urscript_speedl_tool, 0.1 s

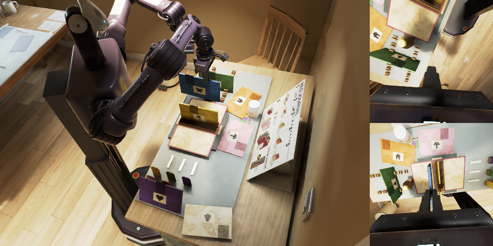R 2 865 905, 0 100 -1, -41 -1 -91, 5. L -101 942 1112, 0 100 -1, -100 0 7, 0. Base. Camera 1185, -8 79 61, 99 10 0

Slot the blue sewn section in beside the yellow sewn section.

speedl(in_tool([-0.003, -0.008, 0.252, -0.01, -0.02, -0.13]), a=5) # right
rq_move(254) # right
speedl(in_tool([0.007, -0.001, 0.001, 0.00, 0.00, 0.00]), a=5) # left
rq_move(255) # left
set_base([0.000, 0.000, 0.00])
